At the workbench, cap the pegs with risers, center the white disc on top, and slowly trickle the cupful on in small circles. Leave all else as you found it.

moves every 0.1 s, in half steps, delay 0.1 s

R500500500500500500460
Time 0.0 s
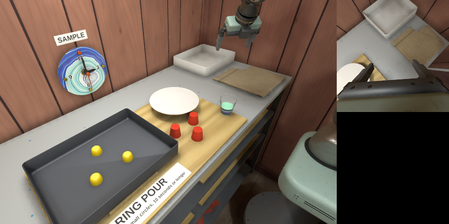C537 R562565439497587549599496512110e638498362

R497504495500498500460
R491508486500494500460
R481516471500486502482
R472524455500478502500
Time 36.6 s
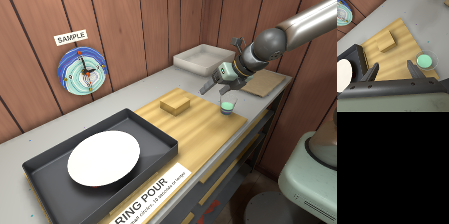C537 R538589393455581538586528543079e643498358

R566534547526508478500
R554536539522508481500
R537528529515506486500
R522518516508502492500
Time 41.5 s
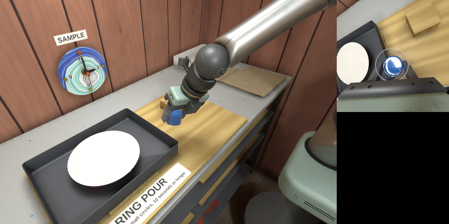C537 R497595364461589521583525550055e601507371

R410488434483492506500
R410488434482492504500
R410492436482492504500
R410496434483492506500
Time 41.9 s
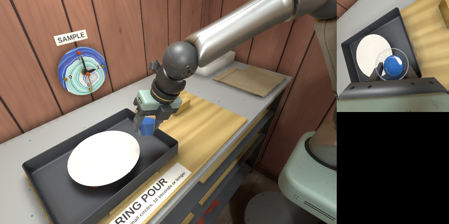C537 R479593351458590509580532551055e589514372

R412504433483492506500
R412510433483492506500
R417516440485492505500
R430520450487494505500
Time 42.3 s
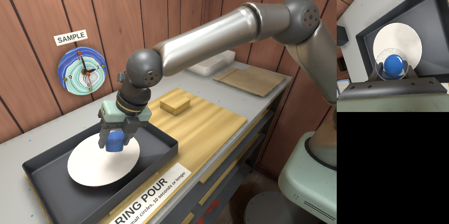C537 R457595335455589493575542550055e569532370

R449518462489496505500
R466512475493496504500
R481504488497498503500
R493502495
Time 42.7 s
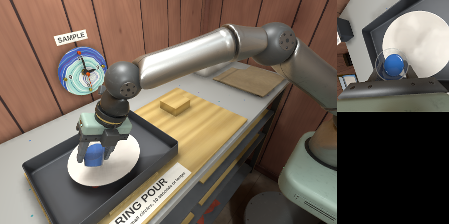C537 R449597329453587487573547550055e562540367

hold
hold
hold
hold
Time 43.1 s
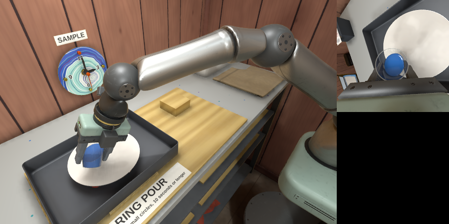C537 R449598329453587487573547550055e562540367

hold
hold
hold
hold
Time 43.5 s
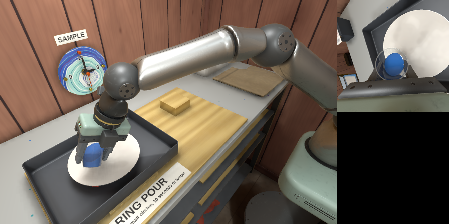C537 R449598329453587487573547550055e562540367

hold
R494500499492510502500
R485500499486522501500
R481502498482528502500
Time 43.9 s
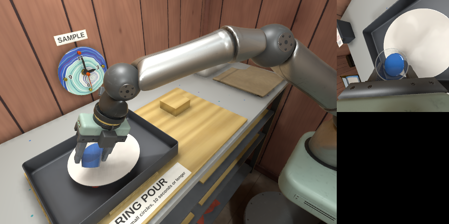C537 R447598329451586486577550541055e561541366

R482502494480526504500
R488500492485522505500
R494498489487520505500
R504496489491514504500
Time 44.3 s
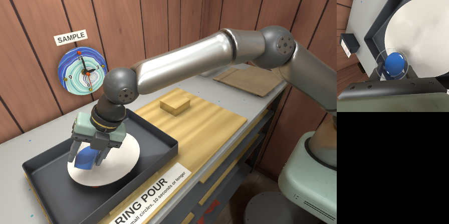C537 R445598327446583485580556520055e562541365

R511498494494508501500
R514498499496504501500
R516500507496504501500
R511500514494504501500
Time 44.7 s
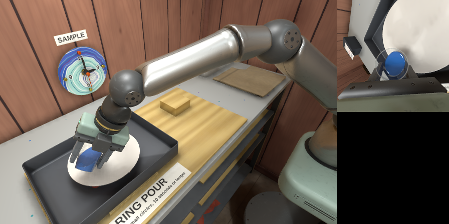C537 R447598327444581484580558514055e565537366

R506498517496504501500
R502498518497504503500
R498500519
R490500519498502500500
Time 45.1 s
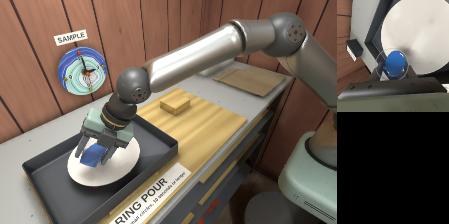C537 R448598330442580484580559510055e566535368

R487500513498502500500
R483498508498504500500
R480498504498504500500
R479500498498502500500
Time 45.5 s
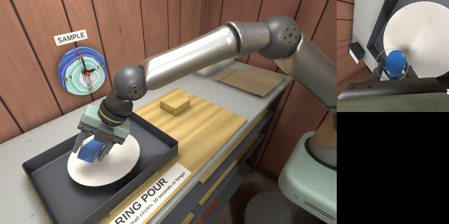C537 R445597333442580484580560507055e565537369

R482500494498502502500
R487498487498502502500
R490498484498502502500
R494500483496502501500
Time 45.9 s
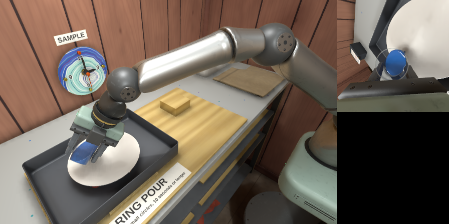C537 R441597331441579483579561505055e562540367

R500500482496502501500
R507498484498502500500
R513498487498502502500
R517500492498502502500
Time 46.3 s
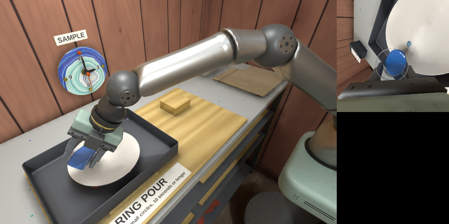C537 R442597327440578483579561503055e563539366

R518498498498502500500
R517500504498502500500
R516500509498502500500
R513498513498502500500
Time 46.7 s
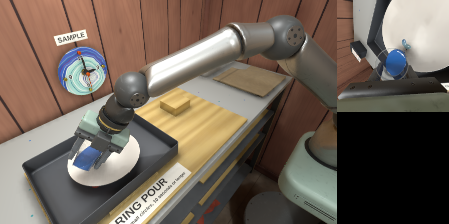C537 R446597328439577483578562500055e566535367

R508498517498502500500
R502498518498502500500
R498500519498502500500
R491500516498502500500
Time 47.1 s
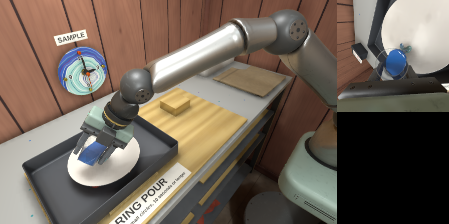C537 R447597331438577482578562499055e567533369

R487500513498502500500
R484500510498502502500
R481498506498502502500
R481498498498502500500
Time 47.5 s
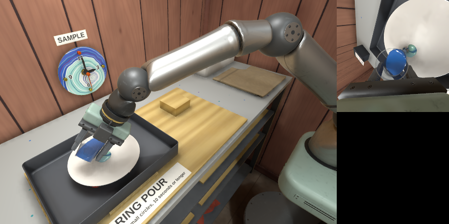C537 R443597334437576482577563496055e565536370

R482500492496502501500
R487498487498502502500
R490500484498502502500
R496500482
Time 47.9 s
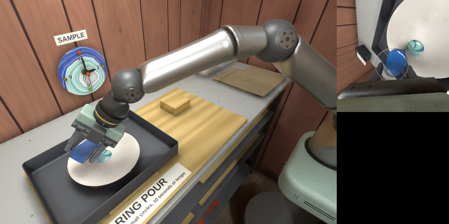C537 R440597331436575482577564494055e563538368

R500498484
R506498482498502500500
R513500487
R517500494
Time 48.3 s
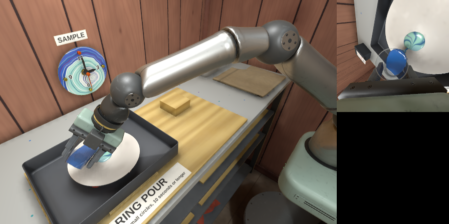C537 R441597328436574482576564492055e564537366

R518500496498502502500
R517498502
R518498508
R514500515498500500500
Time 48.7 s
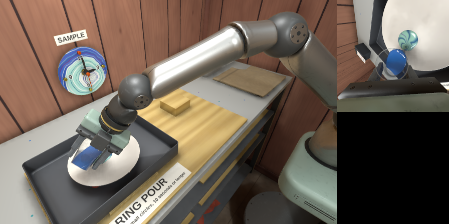C537 R445597328435574482576565491055e567533367

R508500517
R502500518498502500500
R498498519
R491498516
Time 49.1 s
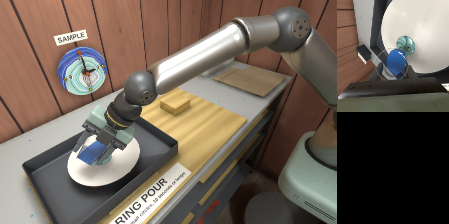C537 R446597331434573481575565490055e568532369

R487500513498502500500
R484500510
R483500506
R481500498498500502497
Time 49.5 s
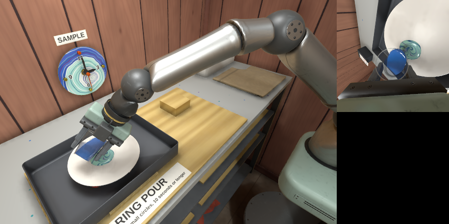C537 R443596334434573481575565488055e567534370

R482500492
R485500487498502502500
R490500484
R496498482498502500500
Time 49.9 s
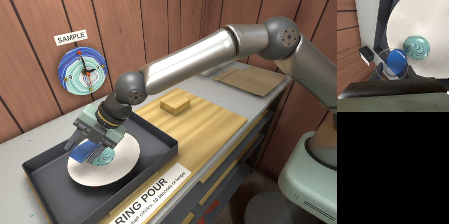C537 R440597332433572481574566487055e564537369

R502498483498502500500
R508498482
R513498485498500502500
R515500493
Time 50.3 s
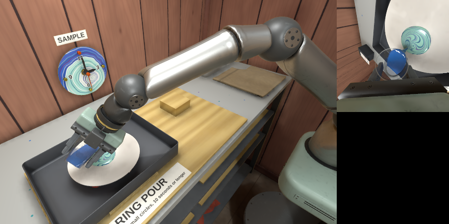C537 R441596328432571481573566485055e565536366

R518500500498502500500
R519500504498502500500
R516498509
R513500513498502500500
